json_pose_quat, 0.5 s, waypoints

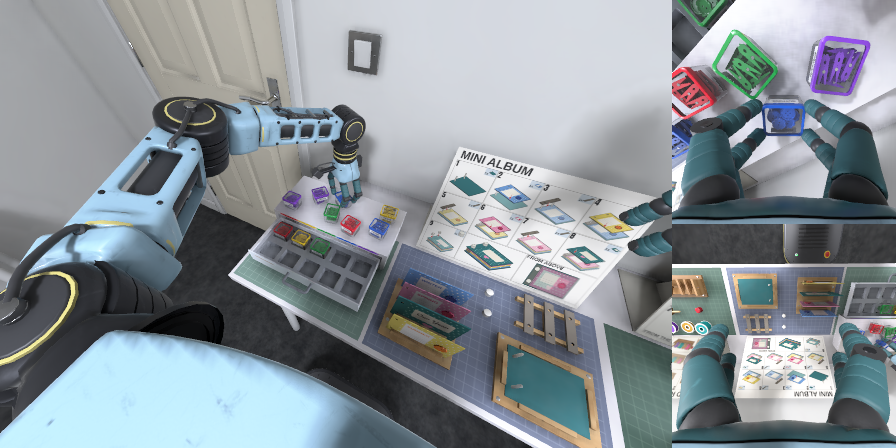R 356 -220 1231, 0 0 -100, 0 100 0, 112, tips 19 -66 131, 19 66 131, -19 66 131, -19 -66 131. L 575 240 898, 0 0 -100, 60 80 0, 42, tips 19 28 131, 19 -30 131, -19 -29 131, -19 29 131. Base. Head 27 52. Camera 120 34 1398, 55 28 -79, 45 -89 0
{"right": {"position": [0.356, -0.220, 1.231], "rotation": [0.000, 0.000, -1.000, 0.000], "gripper": 0.112, "thumb": [0.019, -0.066, 0.131], "index": [0.019, 0.066, 0.131], "middle": [-0.019, 0.066, 0.131], "ring": [-0.019, -0.066, 0.131]}, "left": {"position": [0.575, 0.240, 0.898], "rotation": [0.001, -0.313, -0.950, 0.000], "gripper": 0.042, "thumb": [0.019, 0.028, 0.131], "index": [0.019, -0.030, 0.131], "middle": [-0.019, -0.029, 0.131], "ring": [-0.019, 0.029, 0.131]}, "base": [0.000, 0.000, 0.000], "head": [0.470, 0.908]}

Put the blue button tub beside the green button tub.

{"right": {"position": [0.357, -0.221, 1.231]}, "left": {"position": [0.572, 0.239, 0.928], "rotation": [0.002, -0.309, -0.951, 0.001], "gripper": 0.024, "thumb": [0.019, 0.015, 0.127], "index": [0.019, -0.009, 0.125], "middle": [-0.019, -0.009, 0.125], "ring": [-0.019, 0.009, 0.125]}}
